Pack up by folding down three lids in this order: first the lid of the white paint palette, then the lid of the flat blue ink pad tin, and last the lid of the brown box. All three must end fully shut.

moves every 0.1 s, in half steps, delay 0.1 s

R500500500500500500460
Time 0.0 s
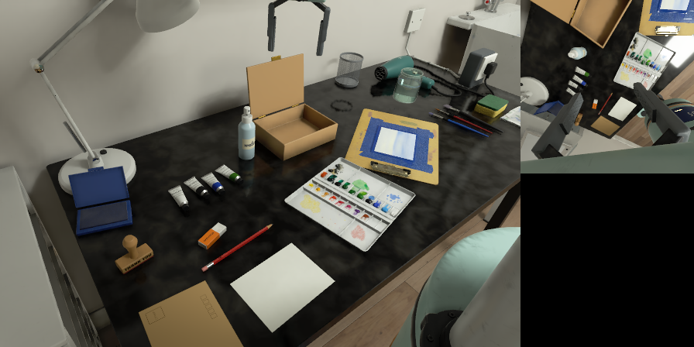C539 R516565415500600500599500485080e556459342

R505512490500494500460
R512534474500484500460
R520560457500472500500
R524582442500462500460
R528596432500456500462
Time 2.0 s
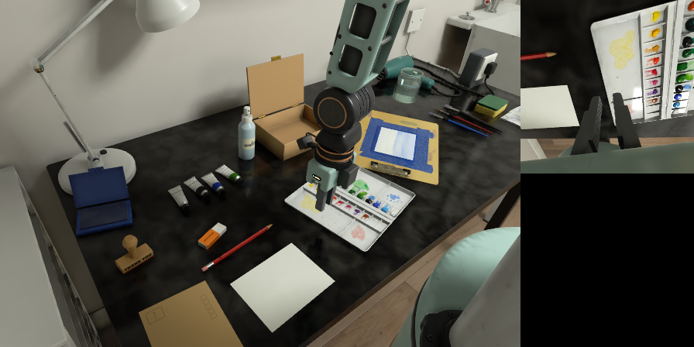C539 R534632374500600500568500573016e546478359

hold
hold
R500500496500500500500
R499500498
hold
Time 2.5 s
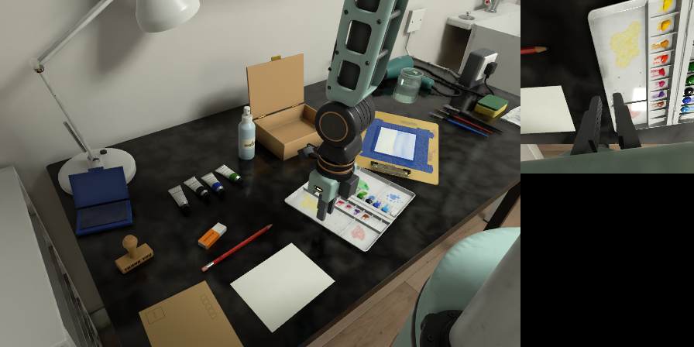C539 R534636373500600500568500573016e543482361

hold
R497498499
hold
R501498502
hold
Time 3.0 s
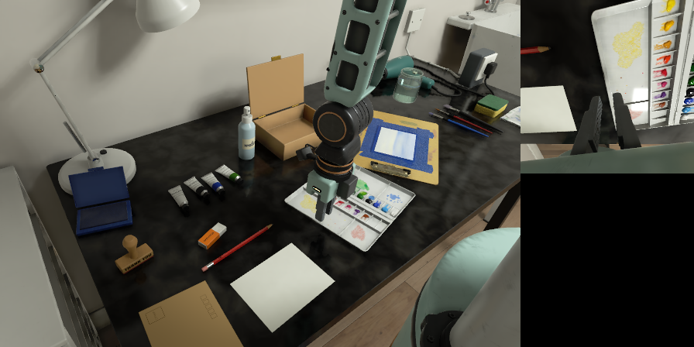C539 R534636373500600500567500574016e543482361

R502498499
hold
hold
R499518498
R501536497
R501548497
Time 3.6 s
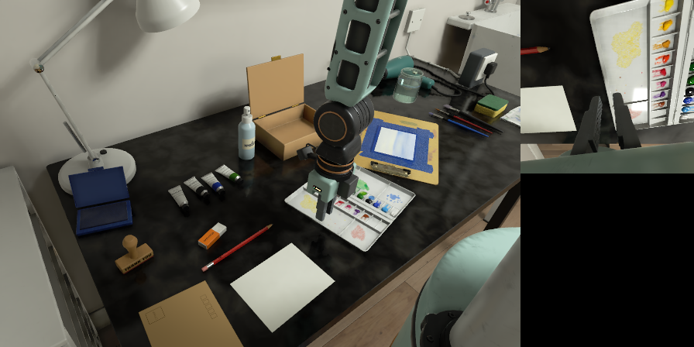C539 R534636373500600500568500573016e543482361

R500546500
R500536500
R500526500
hold
hold
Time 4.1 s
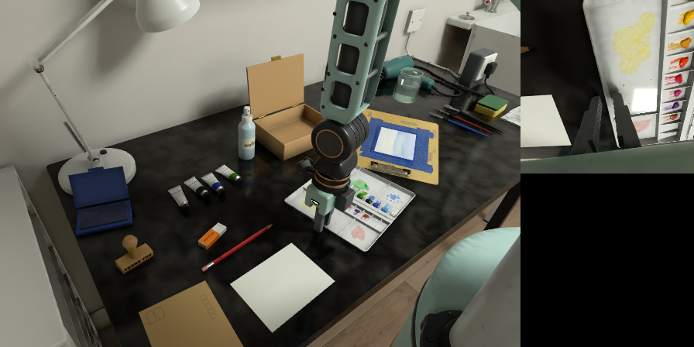C539 R534644373500600500568500574016e539490365

hold
R501504497500500500485
hold
hold
hold
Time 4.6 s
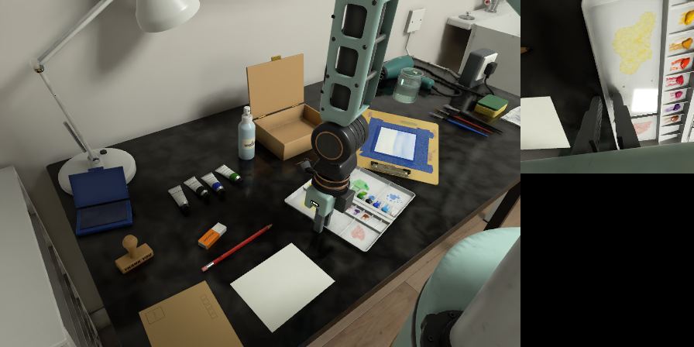C539 R534645373500600500568500574010e538490365

hold
hold
hold
hold
R500490500
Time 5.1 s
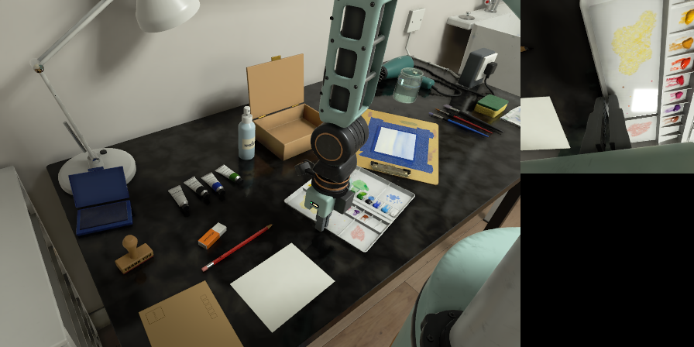C539 R534645373500600500568499574005e538490364

R501476502
R502458503
R506446506498500501500
R509438511496500505500
R513436513493500507500
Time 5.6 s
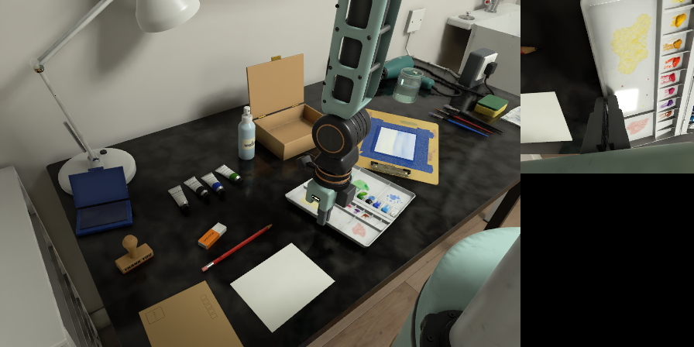C539 R534640373500600500568499573003e540486363

R514438515485500514500
R514444515479500518500e662472542
R515450516471500526500e684492551
R515454516467500530500e693510550
R516456518463500535500
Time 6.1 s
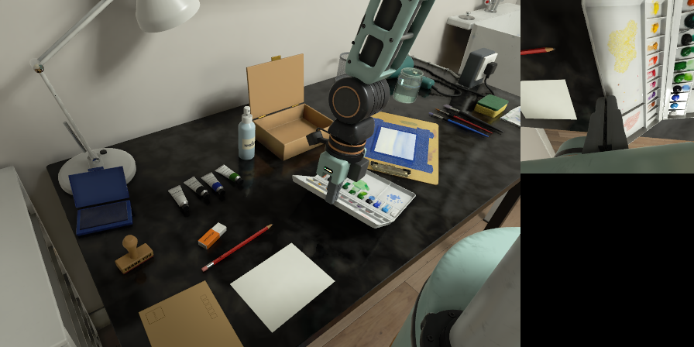C539 R537629376492599491567512573001e564478367

R516456521462500536500
R518458521460500537500
R521460525459500540500
R522462527459500540500
R524466530459502540500
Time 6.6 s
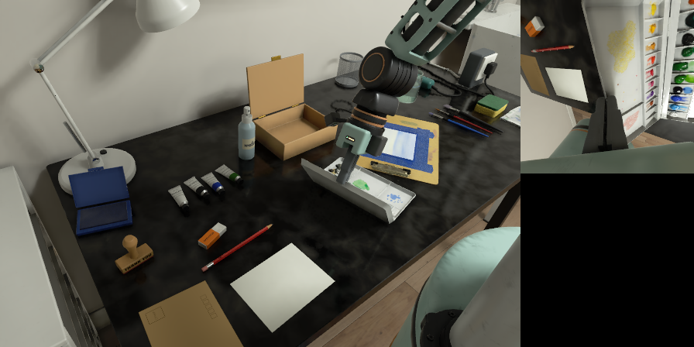C539 R540620379471590467561544566001e600486374

R527470530458502539500
R527474530458500539500
R528478532458500539500
R529482534458500539500
R530486533460500537500
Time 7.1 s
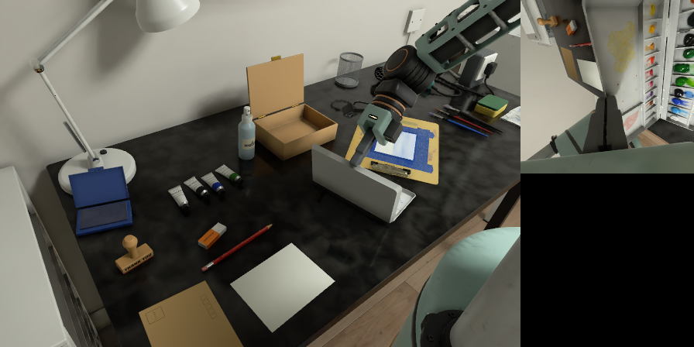C539 R545614385450567445545574549001e623503377

R530488533462502536500
R528492529464502533500
R524496527467502530522
R518498521476500522500
R510500512485500514500
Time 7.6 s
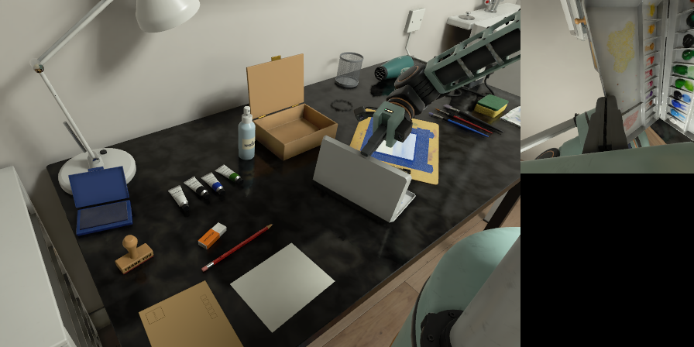C539 R551612391437538432525593528001e632524380

hold
hold
hold
R500500500
hold
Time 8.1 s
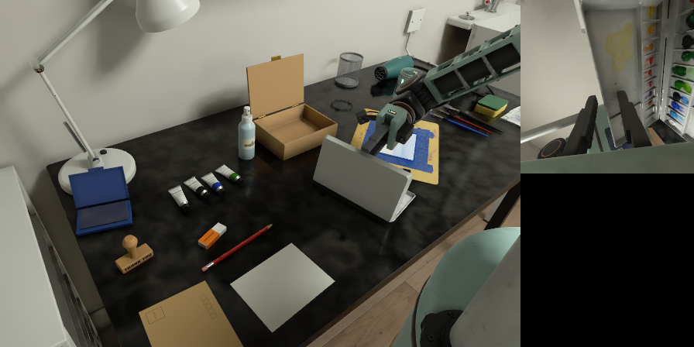C539 R552612393435529430520596522028e632530381

hold
R500502500511500488500
R501506502522500479500
R503510505534500469500
R508516509540500465500
R515520516541500464500
R522524524541500464500
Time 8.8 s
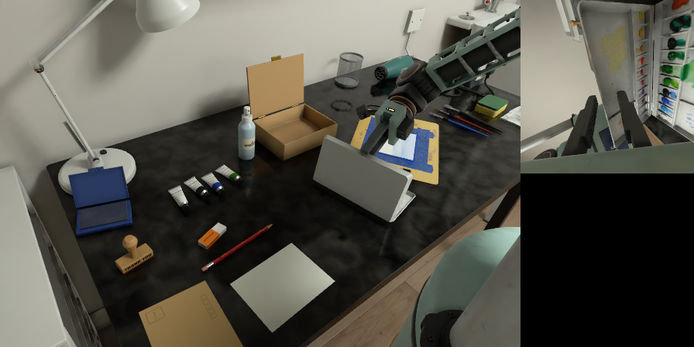C539 R553613394440547435532588534028e630519380

R533530536540500465500
R542538544537500465500
R547554551533500470500
R547566551528500473500
R546568549523500480500
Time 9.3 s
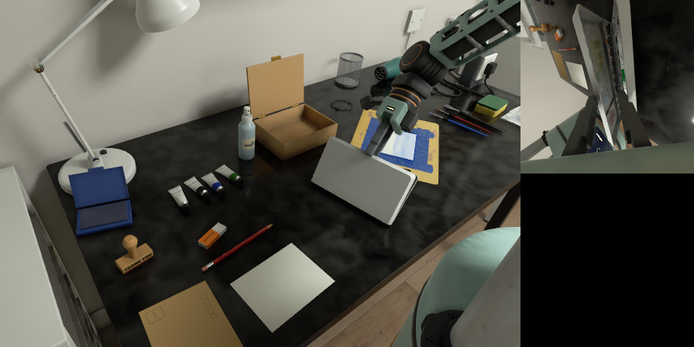C539 R559619400454574450550568554028e624506378

R542570547516500485500
R536572538514500489500
R529568531512500490500
R521554522513500487500
R517536520516500485500
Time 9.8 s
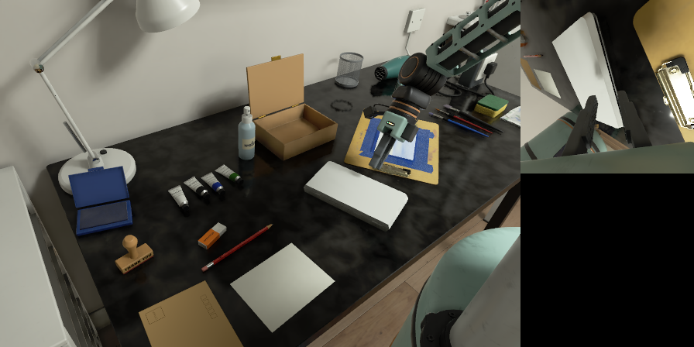C539 R567633409463583459556555561028e621510381

R520520520524500478500
R522510524530500473500
R520510520534500469500
R514512517533500470500
R508514509525500477500
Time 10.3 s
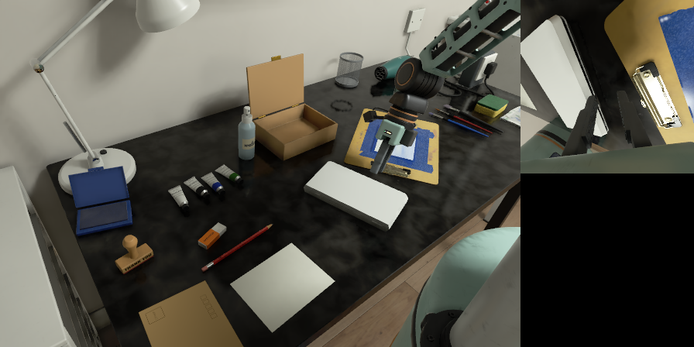C539 R571638413475593473563537569028e614505382

R504514507516500485500
R502516503509500492500
R501514502
R500510500
hold
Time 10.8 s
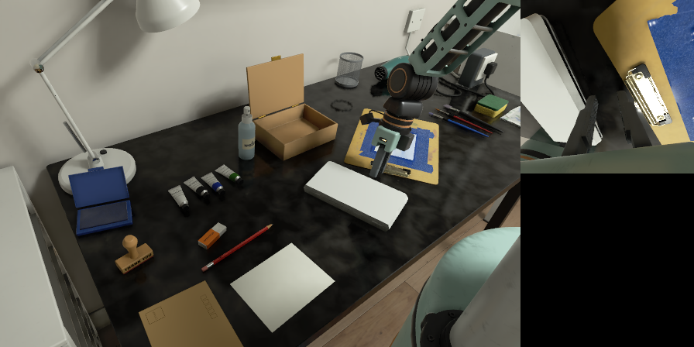C539 R572641414486598484566521572028e604501382

hold
hold
R487476499500488500500
R475456495500480500500
R461452475500480500500
R455466455
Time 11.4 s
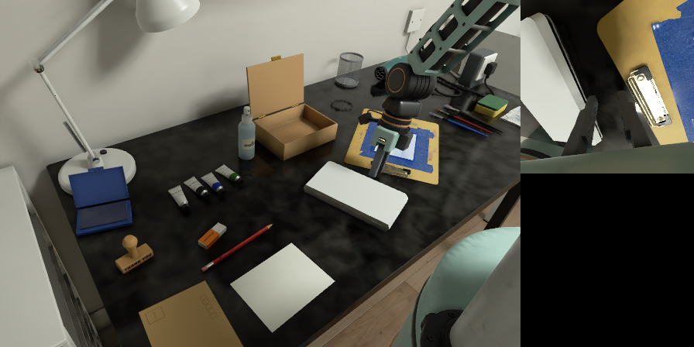C539 R570639414487598484563521575028e604500382

R460492452500494500500
R472512463
R486526483
R496532493
R500530500
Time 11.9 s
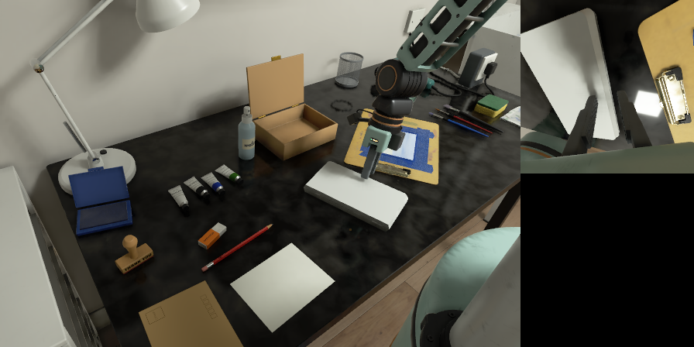C539 R564637408488598483559521578028e599496381

R501524502
R501522502
hold
hold
hold
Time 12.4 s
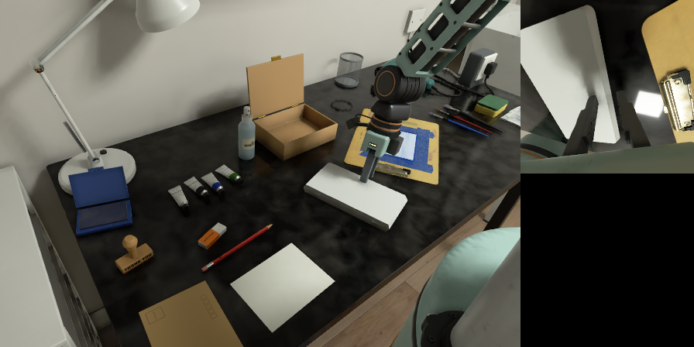C539 R564639407487598483559522578027e599498382

R484494501
R461468499504496500473
R422450497510488501500
R393434492513480501500
R371440492515474502500
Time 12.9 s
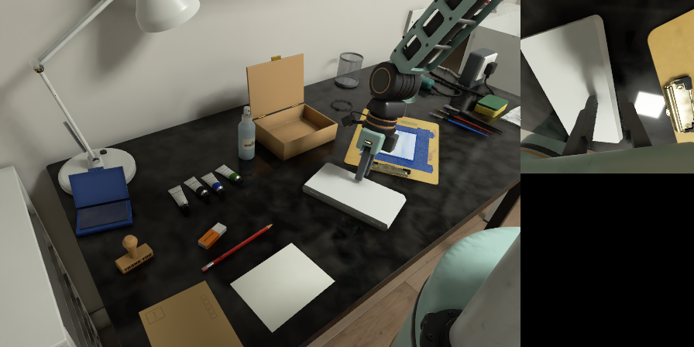C539 R559637408487598484557521579028e596495381

R360450492515470502500
R354460491517470504500
R352464490517470504500
R350470491517470504500
R347474491517470504500
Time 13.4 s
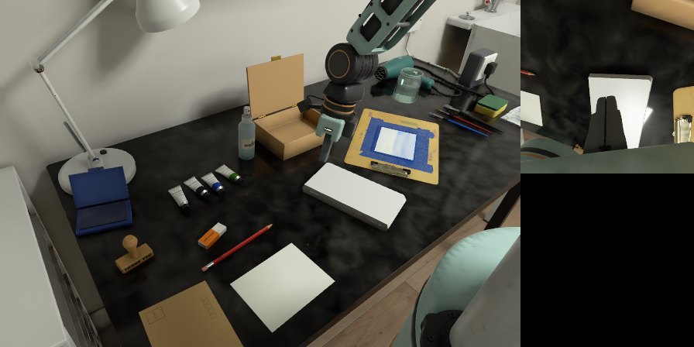C539 R533627406488599492541513590000e578488377

R347476491517468504500
R347478491517468504500
R347482491517470504500e409512480
R347484491517470504500
R345486492517470504500
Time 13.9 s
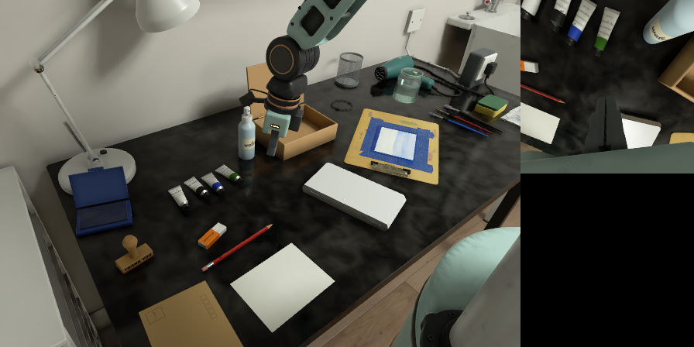C539 R504622405487599500521503598000e559488373

R344486490517470504500
R344488490517470504500
R344490490518470505500
R346492489518468505500
R346492489518468505500
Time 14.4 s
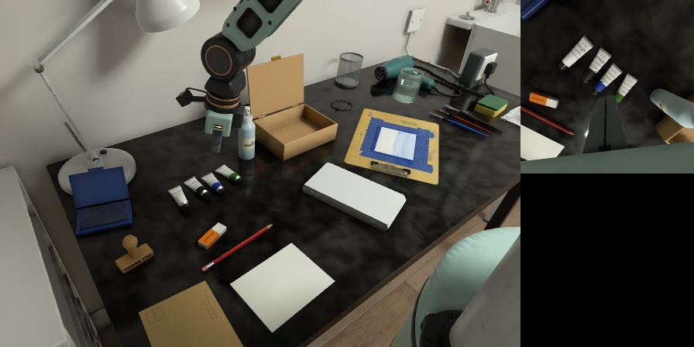C539 R474620404484598508501493600000e542493369

R346494489517470504500
R344494490517470504500
R343498489517470504500
R343500489517470504500
R346504489515474505500
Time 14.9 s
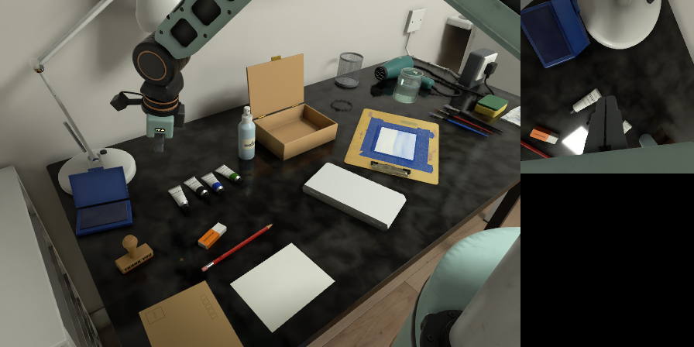C539 R444619402479597514481482596000e525504363

R350508489512480504500
R370514490
R398518492504494502500
R436516496
hold
